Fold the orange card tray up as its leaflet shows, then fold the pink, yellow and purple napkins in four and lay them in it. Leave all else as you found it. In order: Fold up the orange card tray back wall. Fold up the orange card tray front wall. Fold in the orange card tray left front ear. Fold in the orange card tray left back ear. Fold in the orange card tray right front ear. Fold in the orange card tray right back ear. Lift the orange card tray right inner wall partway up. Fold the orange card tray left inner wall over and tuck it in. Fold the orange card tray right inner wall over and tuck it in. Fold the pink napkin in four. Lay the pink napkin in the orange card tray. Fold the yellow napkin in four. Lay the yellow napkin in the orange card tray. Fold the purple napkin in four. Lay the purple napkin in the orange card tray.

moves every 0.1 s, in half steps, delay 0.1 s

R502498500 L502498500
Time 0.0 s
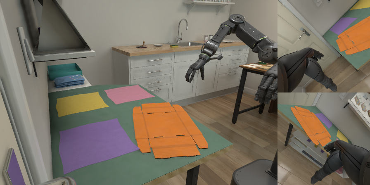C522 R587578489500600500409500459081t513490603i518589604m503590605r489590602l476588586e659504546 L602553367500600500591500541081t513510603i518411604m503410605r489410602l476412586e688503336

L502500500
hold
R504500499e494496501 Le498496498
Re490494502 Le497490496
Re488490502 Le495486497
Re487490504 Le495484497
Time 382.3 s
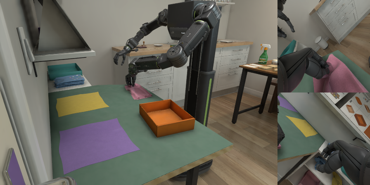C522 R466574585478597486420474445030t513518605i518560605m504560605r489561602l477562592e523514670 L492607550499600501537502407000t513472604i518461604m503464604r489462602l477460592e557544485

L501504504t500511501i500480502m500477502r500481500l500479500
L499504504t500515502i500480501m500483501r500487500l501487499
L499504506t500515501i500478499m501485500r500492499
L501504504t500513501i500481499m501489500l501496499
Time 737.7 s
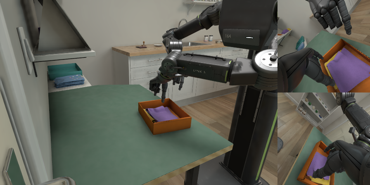C522 R551573453486599496514498401050t513497605i513582605m506537563r491534556l482533550e560524551 L527579429490599497535501406051t513504605i513417606m506464562r492466556l482468550e601534369

R487480555495528493500 L559470441510460496500
R487482555493528493500 L561472441510460496500
R487482555493528493500 L561472443510462496500
R489484555493526493500 L561474443510462496500
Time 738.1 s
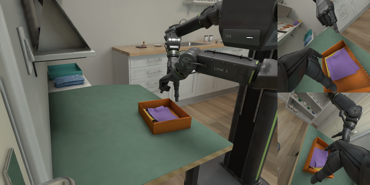C522 R549570463489599495498495400059t513489603i513586605m506537563r491534556l482533550e565518561 L537573419492600501556505417060t513511603i513412604m506464562r492466556l482468550e613534357

R488484551493526493500 L562474445510462498500
R490486548493528495500 L562476445510462498500
R491488542493528497500 L566480448508462501500
R493490540493528497500 L571484451505462503500
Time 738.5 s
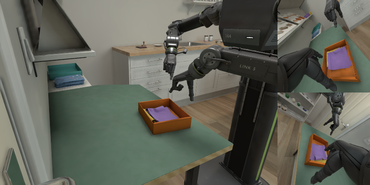C522 R547567472492599492481490402059t513489603i513585605m506537563r491534556l482533550e571510569 L547569409493600505573509433060t513511603i513412604m506464562r492466556l482468550e628533348

R494492537491528497500 L574486455503462506500
R494492536491528497500 L574488457503462506500
R494492536492528499500 L574488457503460506500
R494492536494528499500 L572490459503462506500
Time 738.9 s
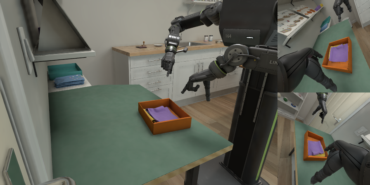C522 R545566479492599488465486407059t513489603i513585605m506537563r491534556l482533550e577504574 L559566401488599506587513452060t513511603i513412604m506464562r492466556l482468550e644529342

R495494529494524499500 L563490465503468506500
R496494523496518499500 L548492474503476506500
R498496514 L530496485
R501498506498504500500
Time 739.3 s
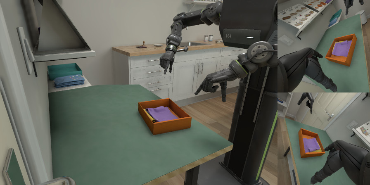C522 R544564484491599486451483414059t513489603i513586605m506537563r491534556l482533550e580498577 L570564394484599505594517470060t513511603i513412604m506464562r492466556l482468550e658521339

L504498499500498500500
L502498500
hold
hold
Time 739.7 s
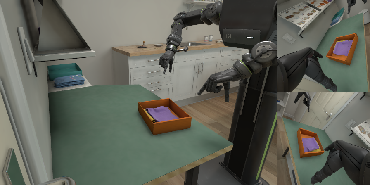C522 R544564485491598485450482415059t513489603i513586605m506537563r491534556l482533550e581498577 L571564393483598505595518473060t513511603i513412604m506464562r492466556l482468550e660520339

hold
hold
hold
hold
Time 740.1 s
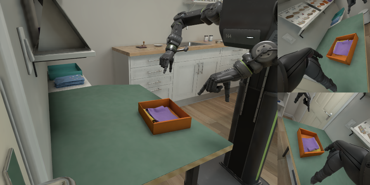C522 R544564485491598485450482415059t513489603i513586605m506537563r491534556l482533550e581497577 L571564393483598505595518473060t513511603i513412604m506464562r492466556l482468550e660520339

hold
hold
hold
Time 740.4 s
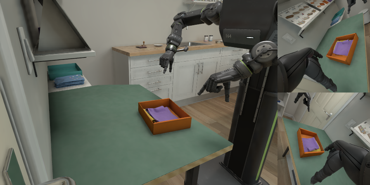C522 R544564485491598485450482415060t513489603i513586605m506537563r491534556l482533550e581498577 L571564393483598505595518473060t513511603i513412604m506464562r492466556l482468550e660520339

hold
hold
hold
hold
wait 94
done
